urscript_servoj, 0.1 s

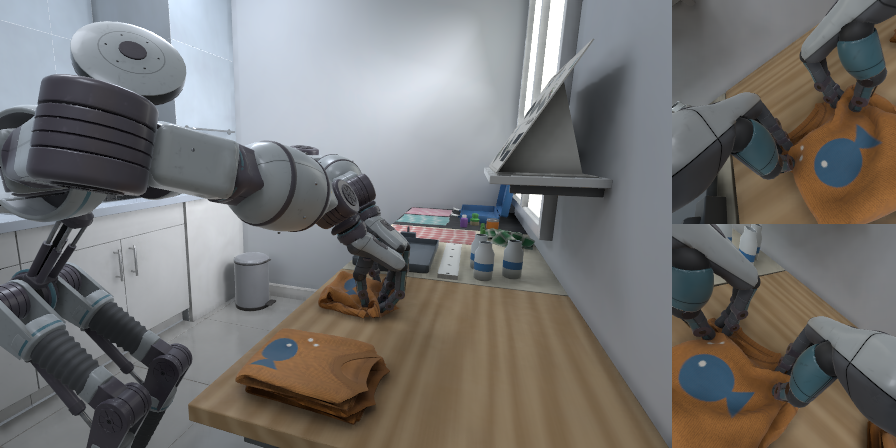R joints -46 140 70 107 59 -57 75, 793 -73 25, -6 8 -100, 99 10 -5, 13, tips 21 28 153, 30 60 154, 6 62 154. L joints 126 43 -99 104 63 -53 52, 803 69 25, -5 -6 -100, -94 35 2, 8, tips 22 -34 153, 30 -64 155, 5 -63 155. Torso joints 285. Base. Camera 816 -886 358, -15 97 -19, 99 15 1
servoj([-0.7997, 2.4383, 1.2278, 1.8667, 1.0360, -0.9895, 1.3175]) # right
rq_move(227) # right
set_thumb([0.021, 0.028, 0.153]) # right
set_index([0.030, 0.060, 0.154]) # right
set_middle([0.006, 0.062, 0.154]) # right
servoj([2.1930, 0.7437, -1.7241, 1.8124, 1.1016, -0.9299, 0.9096]) # left
rq_move(237) # left
set_thumb([0.022, -0.034, 0.153]) # left
set_index([0.030, -0.064, 0.155]) # left
set_middle([0.005, -0.063, 0.155]) # left
set_torso([0.285])
set_base([0.000, 0.000, 0.0000])

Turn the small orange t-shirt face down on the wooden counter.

servoj([-0.8037, 2.4387, 1.2261, 1.8664, 1.0264, -0.9865, 1.3220]) # right
rq_move(255) # right
set_thumb([0.024, 0.063, 0.143]) # right
set_index([0.028, 0.041, 0.145]) # right
set_middle([0.007, 0.053, 0.149]) # right
servoj([2.1892, 0.7437, -1.7261, 1.8102, 1.0982, -0.9272, 0.9103]) # left
rq_move(255) # left
set_thumb([0.025, -0.067, 0.142]) # left
set_index([0.029, -0.045, 0.146]) # left
set_middle([0.006, -0.052, 0.149]) # left
set_base([0.000, 0.000, -0.0001])
